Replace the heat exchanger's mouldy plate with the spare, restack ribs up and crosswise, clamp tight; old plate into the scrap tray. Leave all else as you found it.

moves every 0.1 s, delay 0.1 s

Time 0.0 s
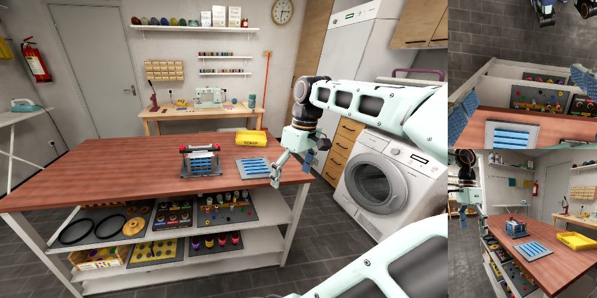C528 R553588354500600500414500449138e562523267 E469528

hold
B504499497
B513495487
B525489475
B536483464
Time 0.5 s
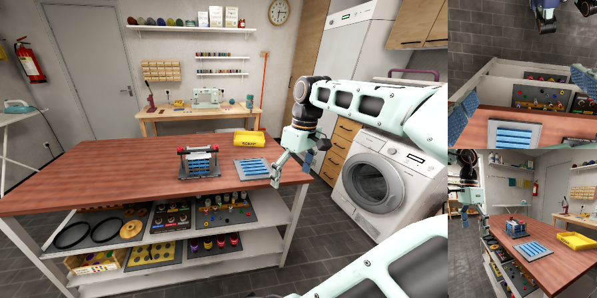C528 R553588354501600500414500449138e562523267 E469528

B545479454
B552477448
B556475443
B557474443
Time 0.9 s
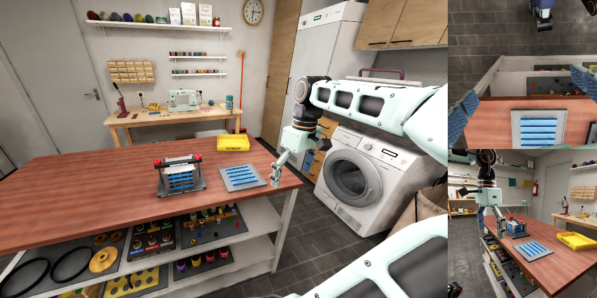C528 R553588354500600500414500449138e563523264 E469528

B554474445
B549477450
B542480457
B532485467
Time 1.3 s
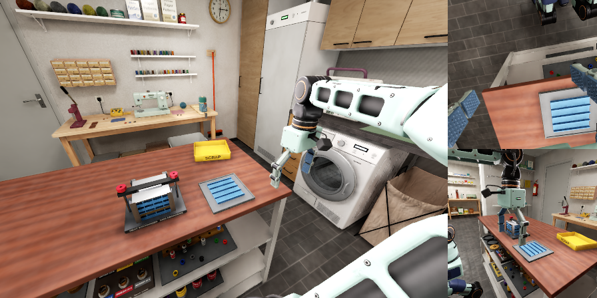C528 R553588354500600500414500449138e562523265 E469528

B521491478
hold
hold
hold
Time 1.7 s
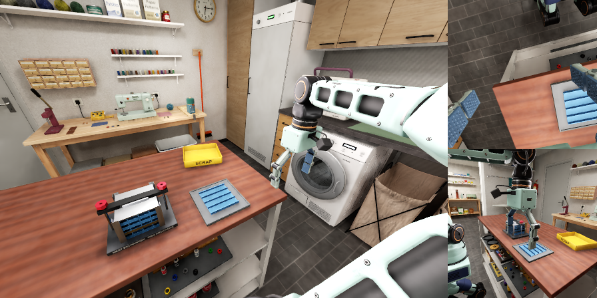C528 R553588354500600499414500449138e562523267 E469528

hold
hold
hold
E507502
E529509
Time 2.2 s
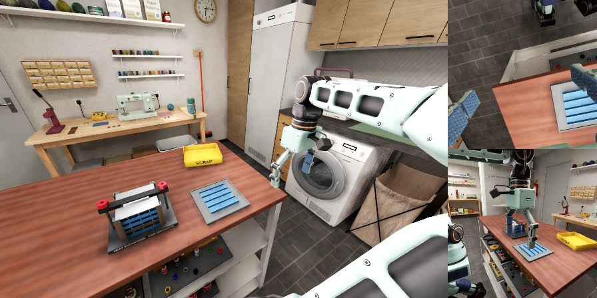C528 R553588354500600500414500449138e562523267 E469528

E561520
E592530
E609536
E607535
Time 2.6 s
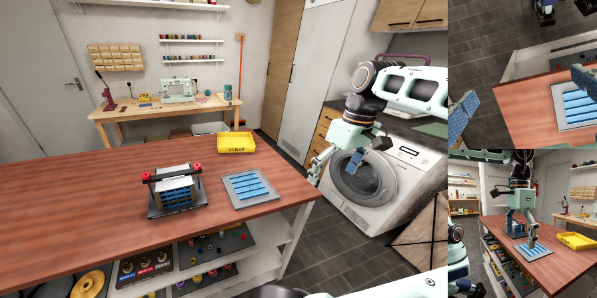C534 R593585329500600500402500479138e573520244 E489534

E586528
E553517
hold
hold
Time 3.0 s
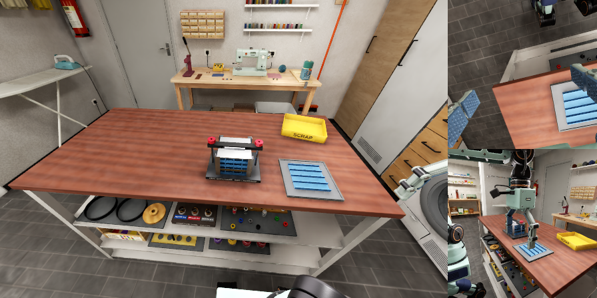C540 R620582298500600500400500509138e576518222 E506540

hold
hold
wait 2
R492499507500508500495
R482498516500518500485
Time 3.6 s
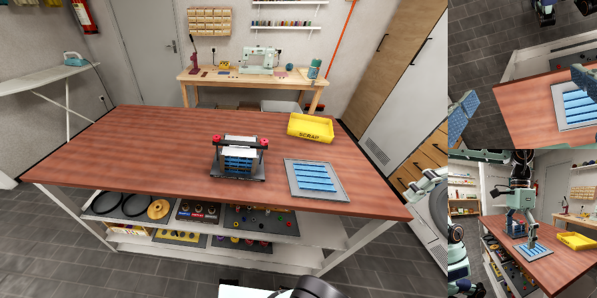C540 R620582297500600500400500510138e576518221 E506540

R471497524500527500500
R465497529500534500482
R461496533500538500500
R460496535500539500486e463484532
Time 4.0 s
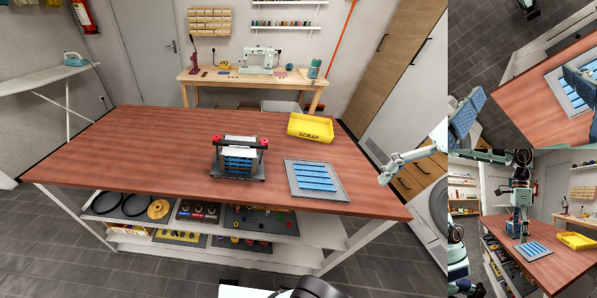C540 R609581306500600499412501547118e565510230 E506540

R461496534501539500500
R461496533501539501485
R460496534501539501500
R460496535501540501485
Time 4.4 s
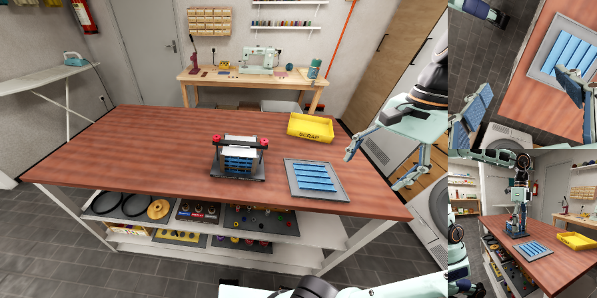C540 R592580321500600499453501588098e548504245 E506540

R460496533501540501500
R460496534500540500486
R460496534500540500500
R460496534501539501486
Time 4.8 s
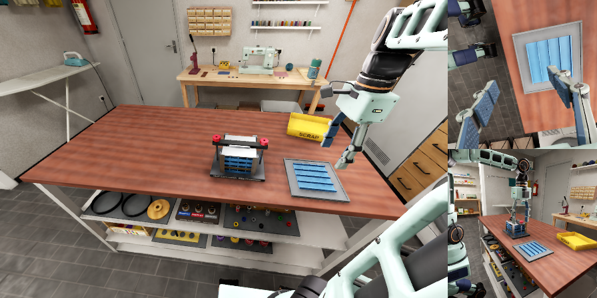C540 R574578336500600499512501599078e538504256 E506540

R461496532501538501500e473505526
R464497530500535501492e470507527
R472498524500527500500e477506521
R482498515501519500500e485505513
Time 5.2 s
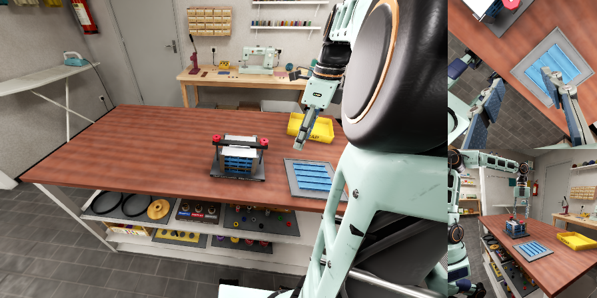C540 R555576351500600499568500574060e524507270 E506540

R491499507501510501500e493502505
hold
hold
R501500500
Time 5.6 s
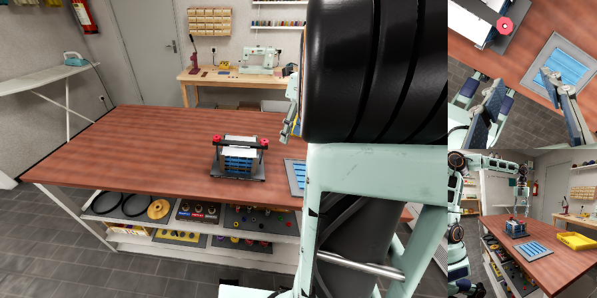C540 R552576354500600500577500564060e522507272 E506540

R499500502500501500496
R492502508500507500500
R483503517500513500490
R473505526500520500500
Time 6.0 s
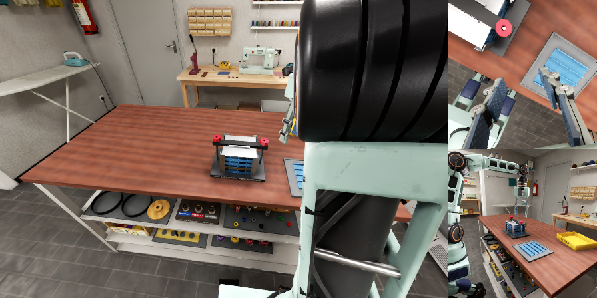C540 R549577357500600500581500558054e518509276 E506540

R469506530500524500495
R473505526500521500500
R481504519500515500500
R491502510501508500500
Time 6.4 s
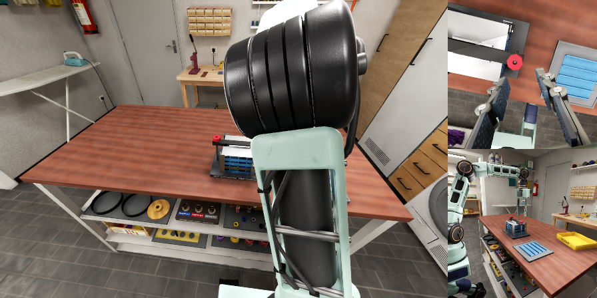C540 R539579367500600499594500533045e511514284 E506540

R497500503
hold
hold
R500509500
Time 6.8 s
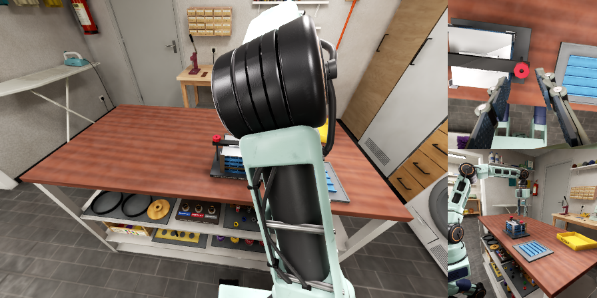C540 R536579370500600500597500526045e509516286 E506540

R500519501
R499525501
R499526501
R499522500500501500500
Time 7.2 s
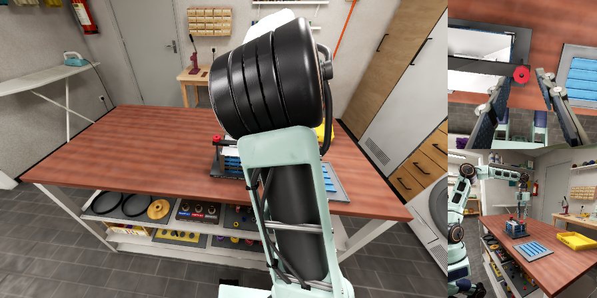C540 R536586370500600500596500526045e509516286 E506540

R500515500500501500474
R500507499
hold
hold
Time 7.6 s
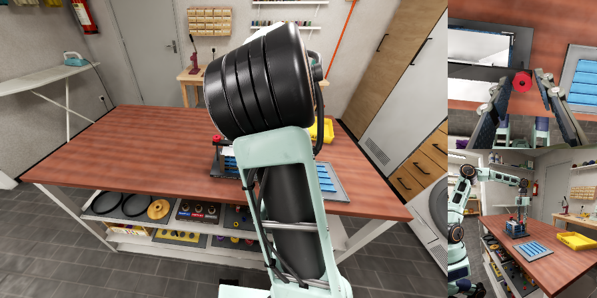C540 R536593370500600500597500526031e507517287 E506540

hold
hold
R501500500
R501502500
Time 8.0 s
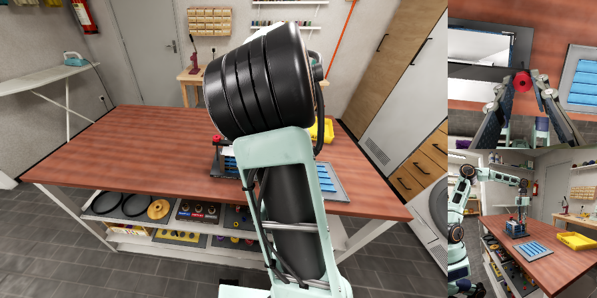C540 R536593370500600500597500526029e507517287 E506540

R500504500499498501500
R500505500499492501500
R500505500500484500500
R500505500500476500500
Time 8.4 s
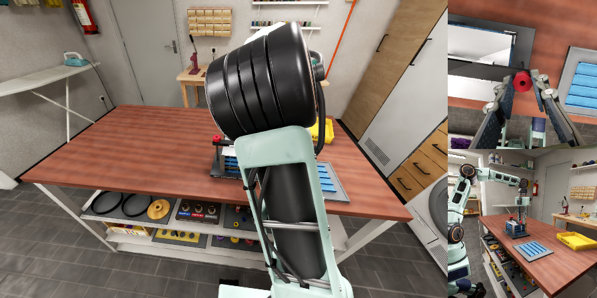C540 R536593370500600500593500536029e508516287 E506540

R501505500499472501500
R501505501500480501500
hold
hold
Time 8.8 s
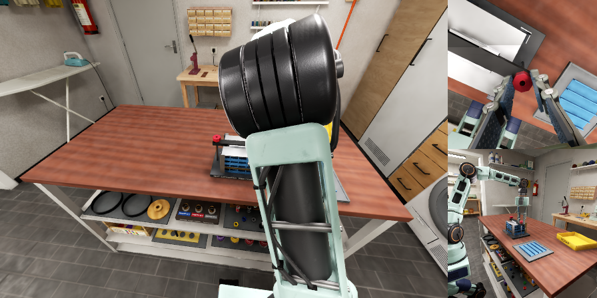C540 R536593370500600500580500560029e511515287 E506540

R501503501500475500500
R501502501500451500500
R501501501500443500500e512497498
R501500501500442500500
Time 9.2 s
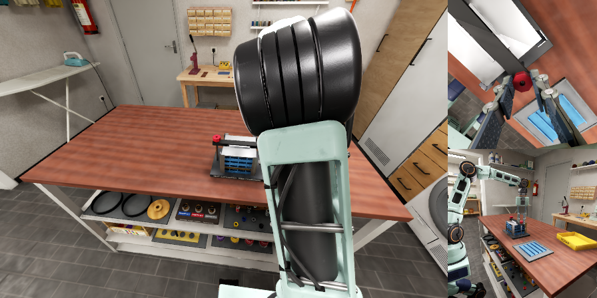C540 R536593370500600500545500589029e514514286 E506540

R502500501500442500500
R502500502500444500500
R502500502500444500500
R501499502501444500500
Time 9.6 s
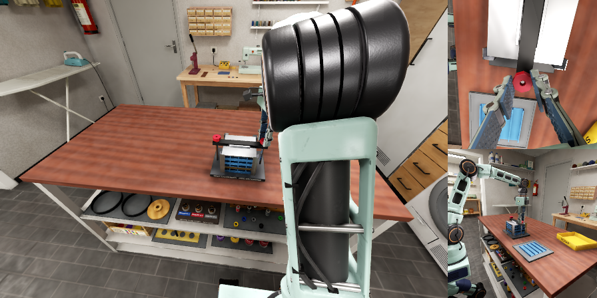C540 R536593370500600499463501593029e519513285 E506540

R501499502501444500500
R501499502501445500500
R501499502501445500500e505498499
R500499502501444500500
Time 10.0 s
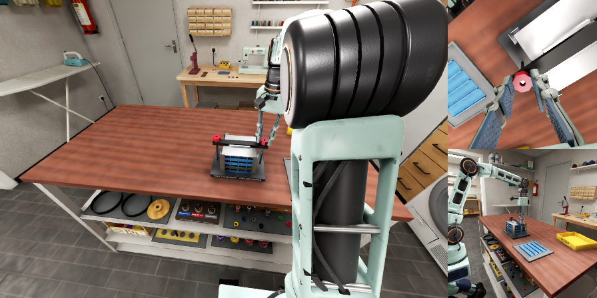C540 R536593369500600499406500535029e523512284 E506540

R500499502501444500500
R500499502501445500500
R500499502501444500500
R499499502501444501500
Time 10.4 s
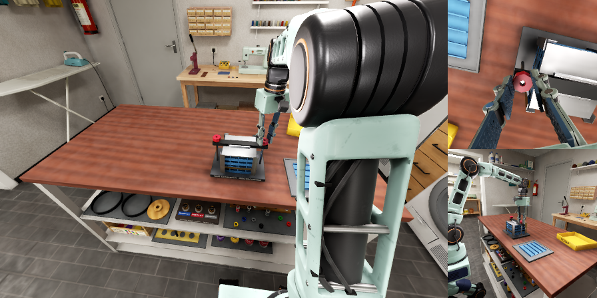C540 R536593369500600499411500454029e525511284 E506540

R499499502501444501500
R499499502501444501500
R498499501501444501500
R498499501501444501500
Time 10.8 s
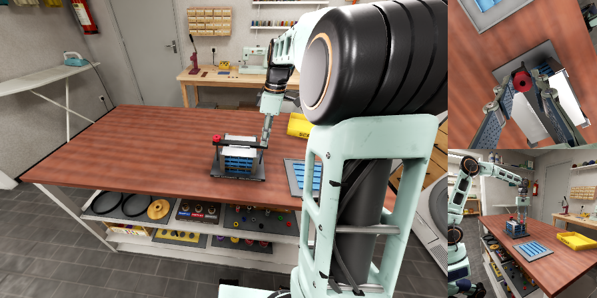C540 R536593370501600499485500401029e529511283 E506540

R498499501500445501500
R498499501500444501500e503500500
R498499500500444501500
R498499500500444501500
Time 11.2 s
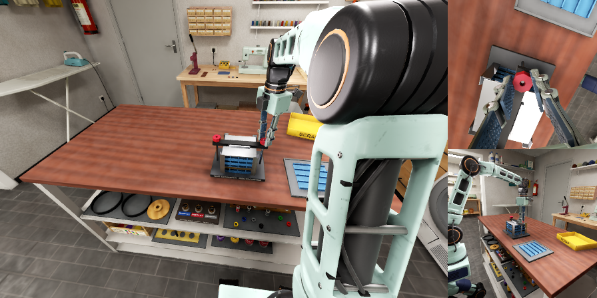C540 R536593370500600500563499422029e531510283 E506540

R498499500500444501500
R499499499500448501500
R499499499500468501500
R499499499500489500500
